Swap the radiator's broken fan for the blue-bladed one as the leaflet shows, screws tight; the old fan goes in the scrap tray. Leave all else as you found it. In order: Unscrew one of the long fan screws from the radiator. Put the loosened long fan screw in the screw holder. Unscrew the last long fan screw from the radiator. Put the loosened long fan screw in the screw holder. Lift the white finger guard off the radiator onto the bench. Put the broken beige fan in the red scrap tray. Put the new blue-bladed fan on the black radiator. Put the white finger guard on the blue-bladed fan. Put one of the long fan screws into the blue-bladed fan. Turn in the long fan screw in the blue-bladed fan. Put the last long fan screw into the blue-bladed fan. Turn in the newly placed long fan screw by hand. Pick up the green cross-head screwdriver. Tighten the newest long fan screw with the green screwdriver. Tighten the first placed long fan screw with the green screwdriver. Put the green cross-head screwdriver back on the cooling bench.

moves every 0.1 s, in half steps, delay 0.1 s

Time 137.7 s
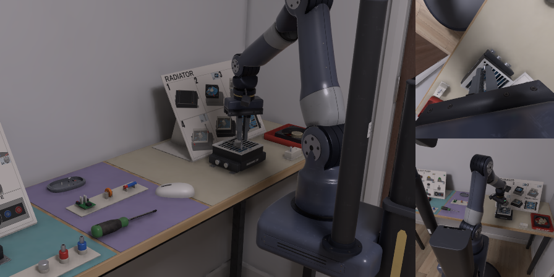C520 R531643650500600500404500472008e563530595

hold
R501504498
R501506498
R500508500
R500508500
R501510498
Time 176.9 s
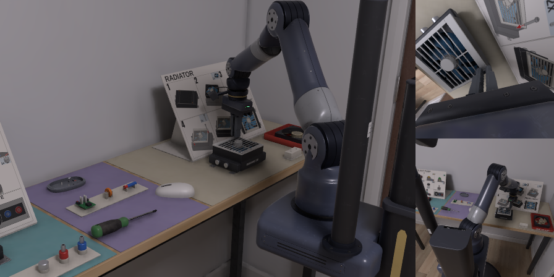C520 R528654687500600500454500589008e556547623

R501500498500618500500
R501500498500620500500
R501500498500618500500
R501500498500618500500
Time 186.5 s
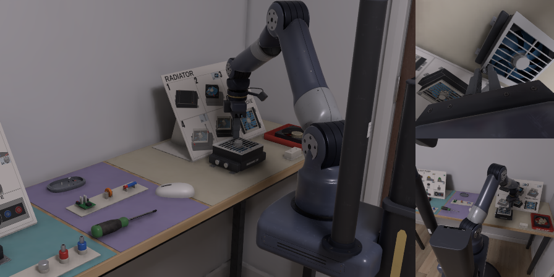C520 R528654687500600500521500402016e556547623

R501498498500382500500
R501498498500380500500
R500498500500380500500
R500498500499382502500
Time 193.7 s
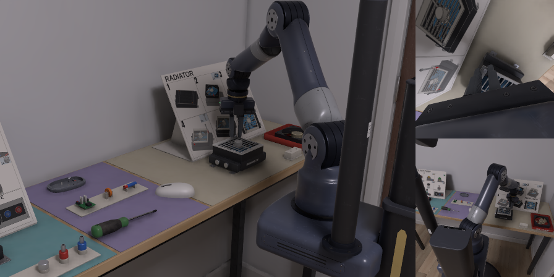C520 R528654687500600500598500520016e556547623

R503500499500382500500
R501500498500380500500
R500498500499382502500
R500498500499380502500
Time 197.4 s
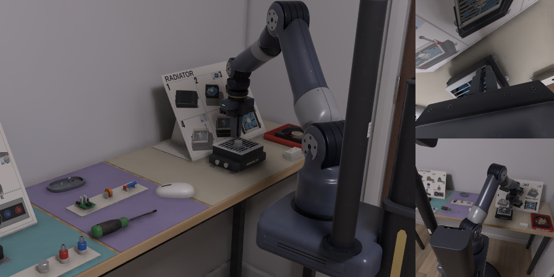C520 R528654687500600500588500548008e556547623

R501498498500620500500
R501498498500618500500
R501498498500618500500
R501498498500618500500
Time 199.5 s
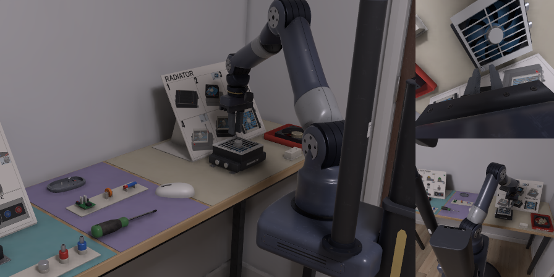C520 R527649684499600500429500430026e556544620

R445490408501414506500
R443498407500416504500
R442500404500418504500
R442498404500418504500
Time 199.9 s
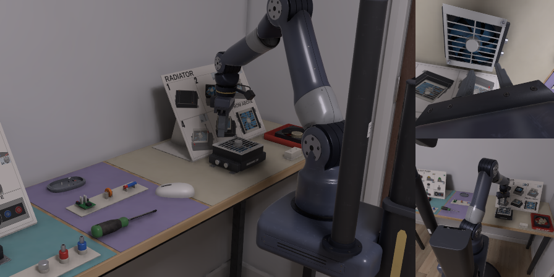C520 R515646666496600501486500401044e554538608

R444498405498418506500
R444500405497418505500
R446500406497420505500
R446498406495420504500
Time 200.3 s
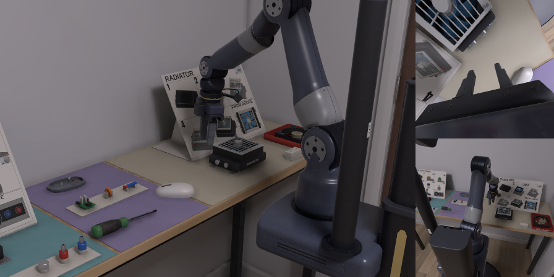C520 R502646645493600497547500412044e550535599

R444498405495418504500
R446500406496418502500
R444500405494418501500
R444498405494418501500
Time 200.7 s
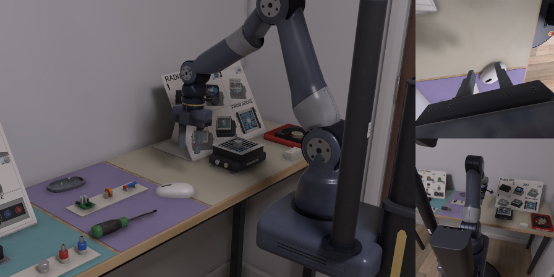C520 R489646625495599491589500455044e545534592

R446498406494418501500
R448498406493418500500
R447498407493418500500
R447500407494418498500
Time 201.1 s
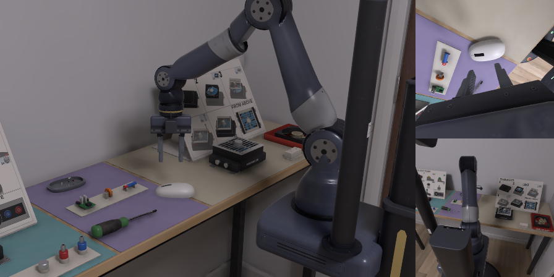C520 R477645604503599487599499515044e537536586

R448500410496420500500
R448500410496418500500
R448498410495418497500
R448498410496418495500
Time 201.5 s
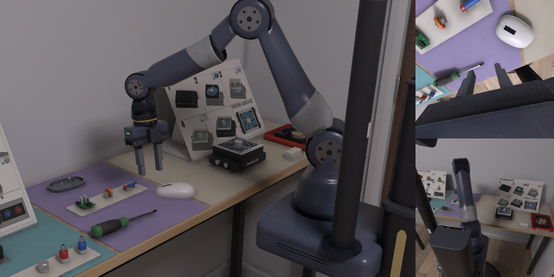C520 R465646584512599488571500570044e527541578

R448500410498418496500
R449500413498420496500
R446502414498416496500
R448516417498410496500
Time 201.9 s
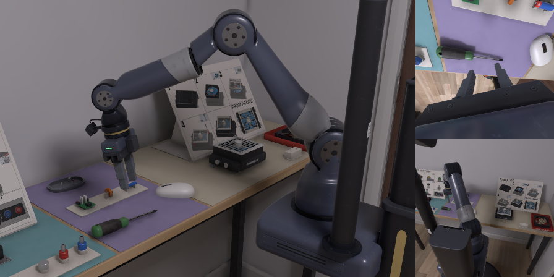C520 R453646565521598497517499599044e516550567

R454534426500402496500
R466564450500400496500
R479582473502408497500
R492558490501440498500
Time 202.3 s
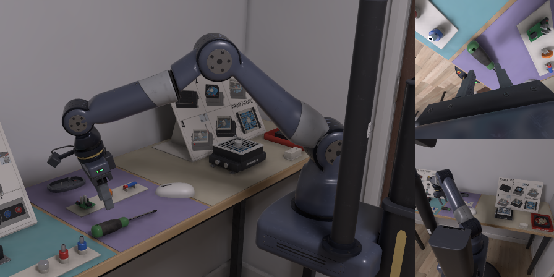C520 R443653549521597513448500586044e506562555

R499518497
hold
hold
hold
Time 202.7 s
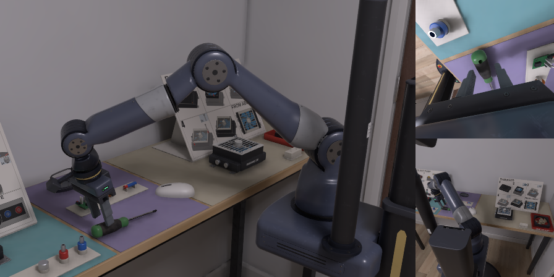C520 R441661548518596519428500569044e504566552

hold
R502496501
R503496502
hold
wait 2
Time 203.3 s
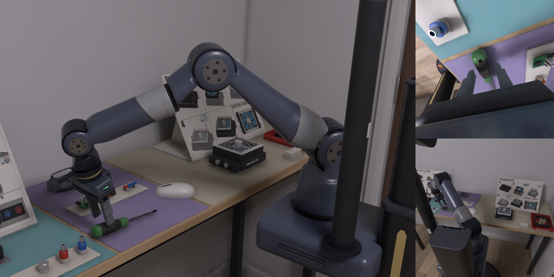C520 R441661548518597519428500569044e504565552

R500500500
R499504497
R500506496
R499506494
R499506494
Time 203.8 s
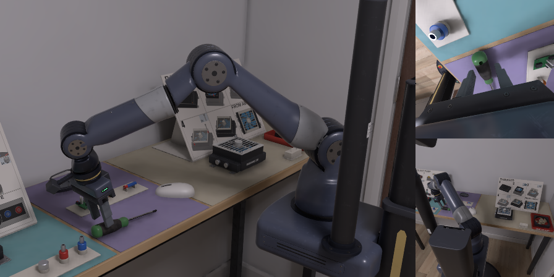C520 R441662547518597519428500569044e504566552

R500508496
R501508498
R501508498
R503508499500502500500
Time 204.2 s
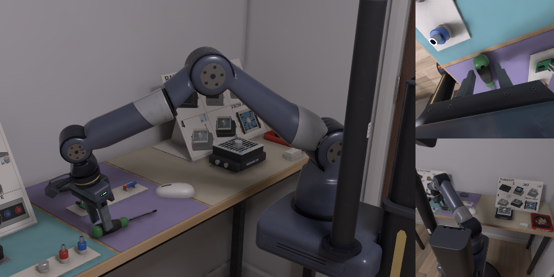C520 R441664546518597519428500569044e503568551

R503508499
R502508501
R502508501
R503508502
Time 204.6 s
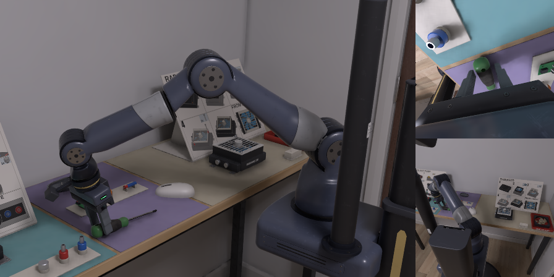C520 R441666546518596519429500570044e502569551

R503508502
R503508502
R503510502
R502508501
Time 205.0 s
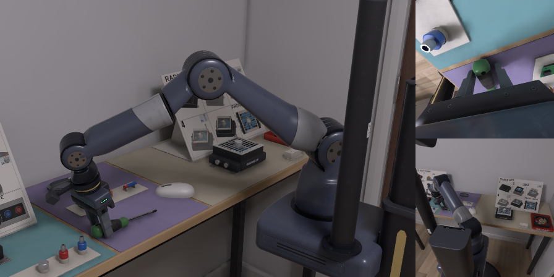C520 R441668546519596519429500570044e502570551

R502506501
R502506501
R502506501
R502498501
hold
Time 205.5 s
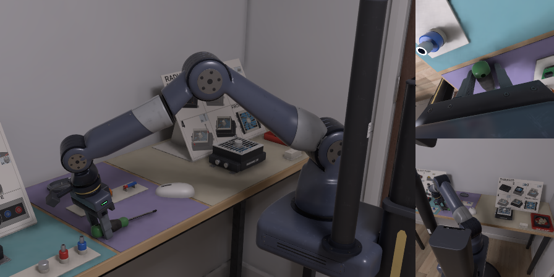C520 R441670546518597519429500570044e501571551

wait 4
R503498499
R503496499500500500460
R503496499500500500460
R502498501499500502460
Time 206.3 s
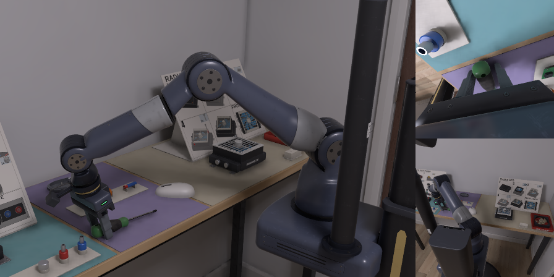C520 R441669546519596519429500570040e501570551

hold
hold
hold
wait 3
R502484501
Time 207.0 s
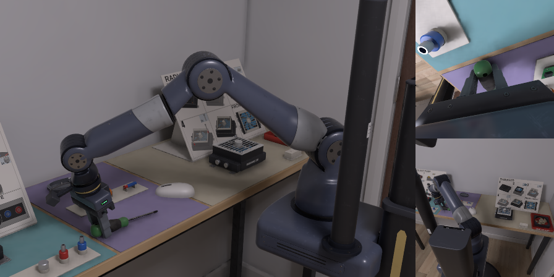C520 R441669546518597518429500570033e501570551

R503466507499502502500
R498450537493518507500
R495442568489538514500
R493438586487546518500
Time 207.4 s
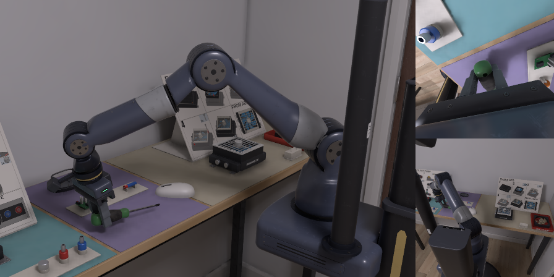C520 R440662551516598514435500576033e504566554

R492438587488546519500
R491438589490546520500
R494438588494546520500
R504440588496546521500
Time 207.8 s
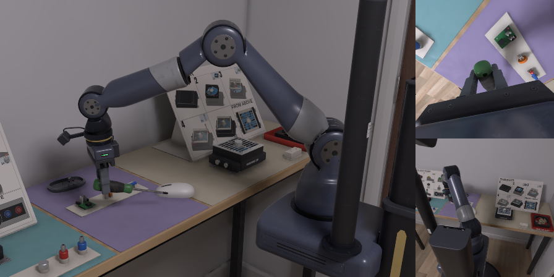C520 R438649571504600501466500594033e511555567

R515444588496544521500
R529446589497540519500
R539450588500538519500
R544452587502538520500
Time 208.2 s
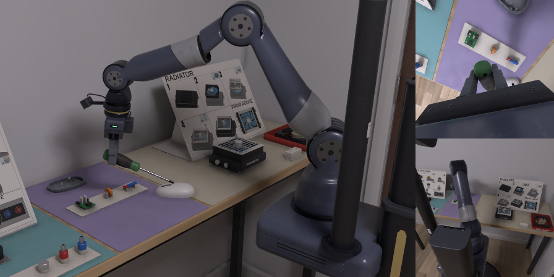C520 R442637590488599500498500600033e523544576

R547452587503538518500
R548450589503540518500
R548452589505538518500
R553454588508538517500
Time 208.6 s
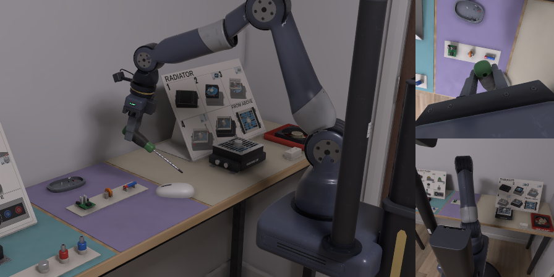C520 R452627609475596507527500596033e537535581

R558460584508540517500
R569466582510542518500
R577472577511542516500
R582474576514542516500
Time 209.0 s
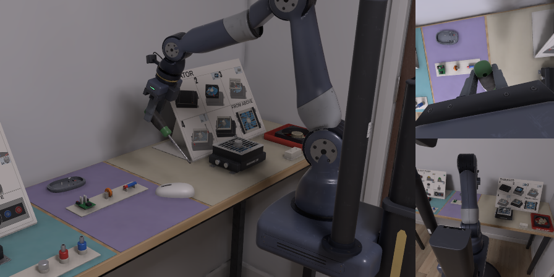C520 R465619627466591522554500584033e551529581

R584476577514542516500
R585476575515542514500
R583476574516542512500
R587476572519544512500
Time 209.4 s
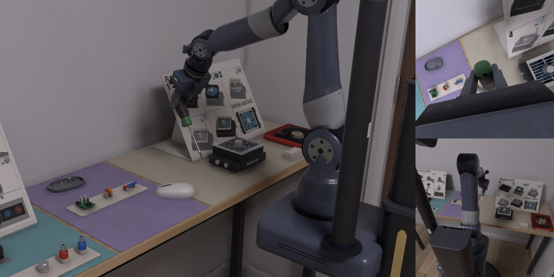C520 R484614643466584542578500563033e564526577

R593478571521546511500
R596478568522550509500
R597480564523554508500
R602480563527556505500
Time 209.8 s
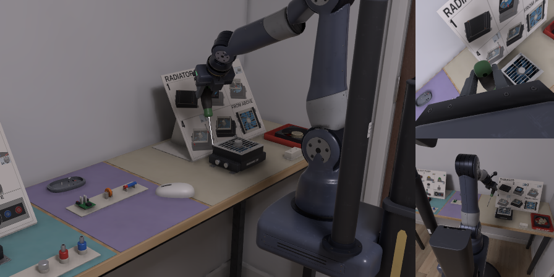C520 R504610658479573564595500531033e571524574

R601480562529554502500
R602480567529560499500
R602480571531564496500
R597482575536568492500
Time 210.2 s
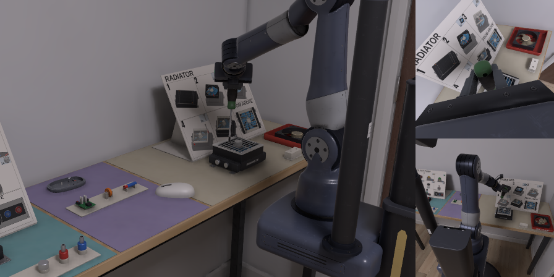C520 R526606672509558581599500489033e571524575

R591488577536572488500
R579508569531568484500
R566528556526556486500
R539550532516534489500
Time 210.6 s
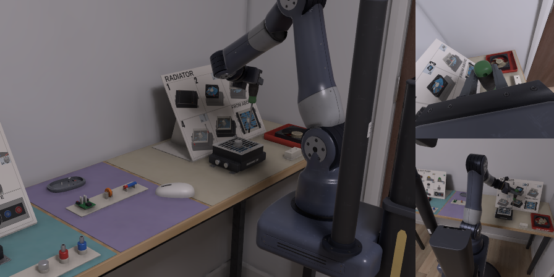C520 R544606687553536577582500443033e558530591

R515566510506514494500
R504574500
R503570499
R501544498
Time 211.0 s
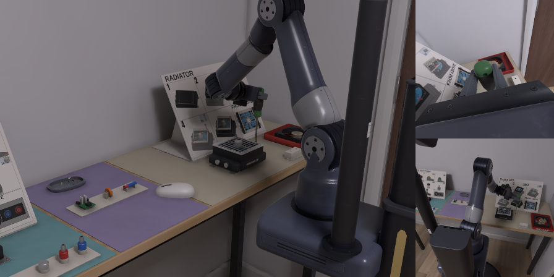C520 R548620690562530572576500435033e548538605

hold
hold
hold
hold
hold
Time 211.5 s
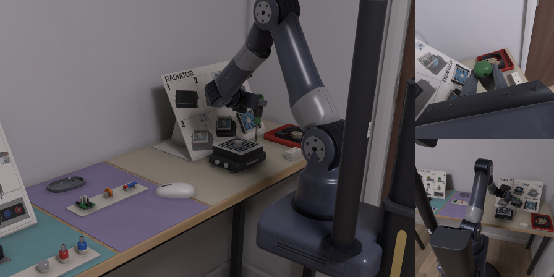C520 R548624690562531572576500435033e546540607

hold
R499498497
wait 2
R502500501
hold
R501500498490502508507
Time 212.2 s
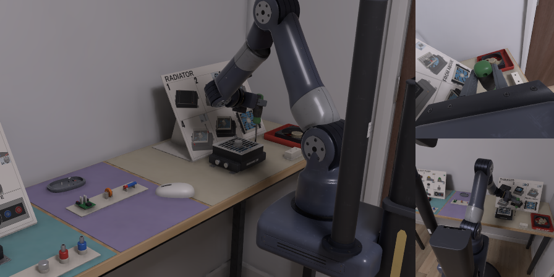C520 R547624689562531572576500435033e546540607

R499502494473502523500
R498504492462500533500
R496504491458500537500
R494504491458500537507
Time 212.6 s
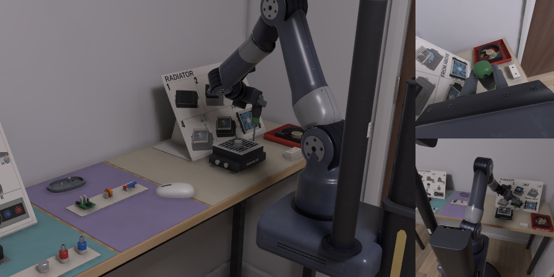C520 R547625689557550565575500434034e551536603

R493504493458500537500
R495504492458500537500
R494502491458500537500
R494502491458500537507
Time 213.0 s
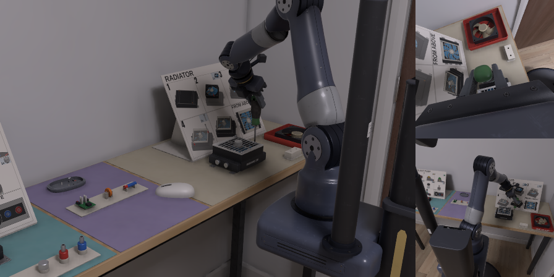C520 R546626687538581544575500434033e560533601

R492504490456500536500
R493502489456500536500
R493500489458500537507
R494500491467500529500
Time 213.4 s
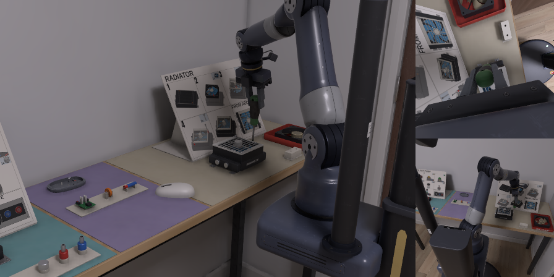C520 R544626685513598515575500434032e565534606

R496500495484500514500
R502498501
R510498511
R513504513
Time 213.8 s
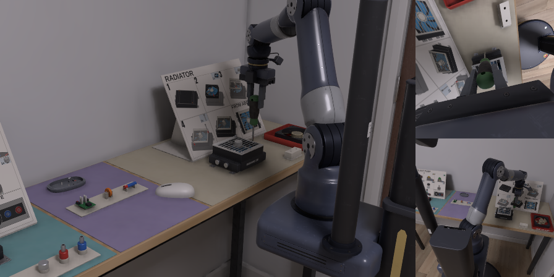C520 R543626685500600500576500435032e566536610

R507512507
R502516501
R501516498
R501516498
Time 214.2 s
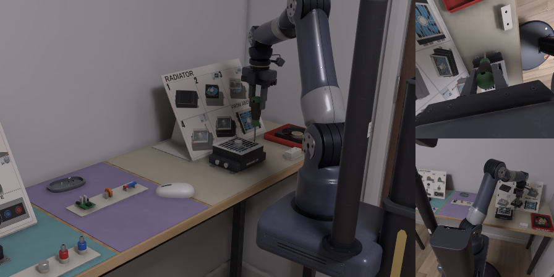C520 R545629687500600500576500435032e567537613

R501520498
R501528498
R501530498
R501524498
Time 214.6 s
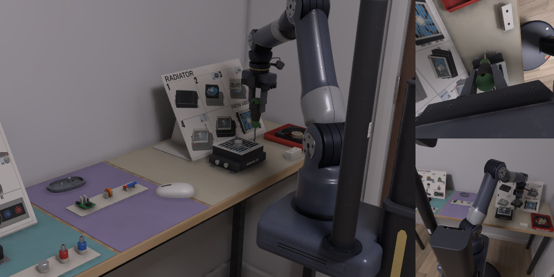C520 R545631687500600500576500435032e566537614

R501518498
hold
hold
hold
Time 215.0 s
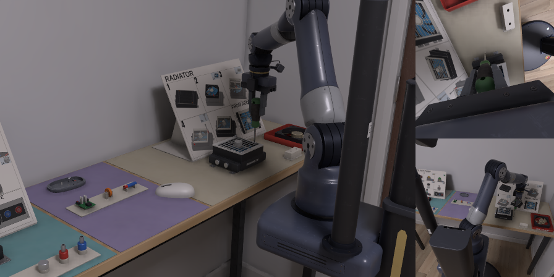C520 R545633687500600500576500435032e566538614

R501508498500500500490
hold
hold
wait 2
R501476498
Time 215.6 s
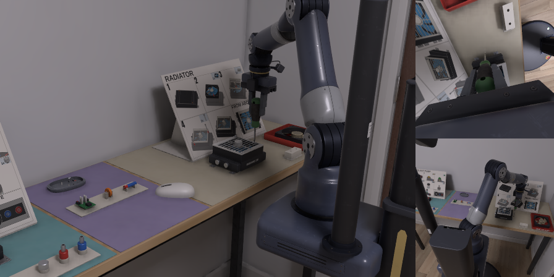C520 R545633687500600500576500435032e566538614

R501444498
R501424498
R501424498500492500500
R500442500500452500500
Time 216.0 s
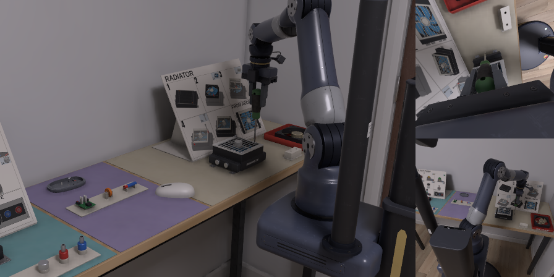C520 R545624687500600500576500435032e567536611

R500460500500408500500
R498472499500386500500
R497474501499382502500
R494476498499380502500
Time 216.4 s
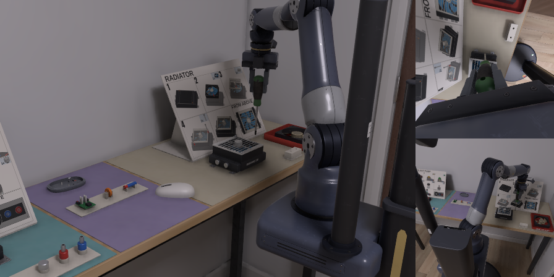C520 R545614687500600500599500486032e568534608

R491480499500382500500
R487484499500384500500
R484488499500382500500
R479492499500382500500
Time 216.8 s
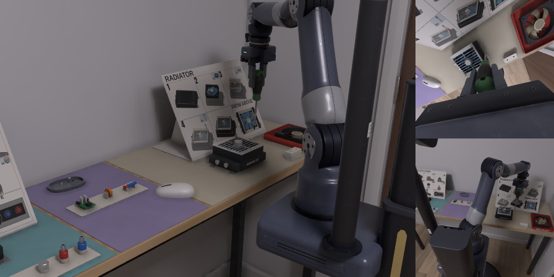C520 R543610687500600500573500568032e567534608

R476494497500382500500
R475498498500384500500
R472498499500384500500
R472500499499380502500
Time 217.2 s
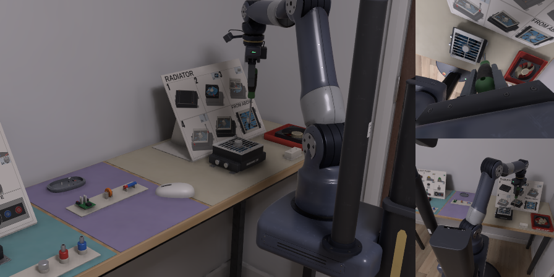C520 R538609687500600500495500600032e565535609

R475500498499382502500
R475502498502382501500
R477504499502384501500
R482508498500380500500
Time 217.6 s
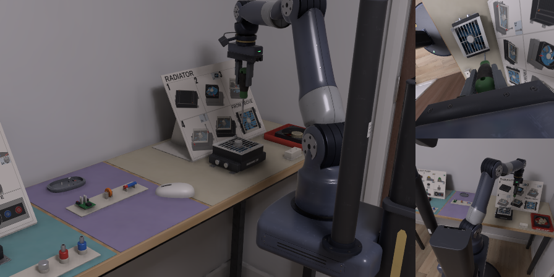C520 R532609687500600500419500559032e563536610

R487512499499390502500
R492508497499430502500
hold
hold
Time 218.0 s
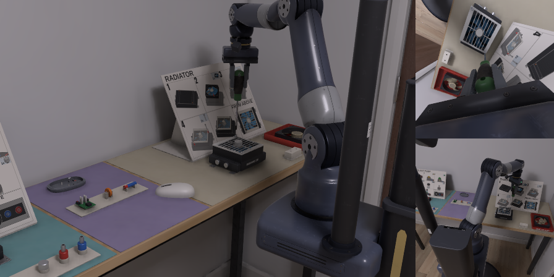C520 R528611687500600500401500489032e561537611

R503498499500500500500
hold
hold
R501502498
R501506498
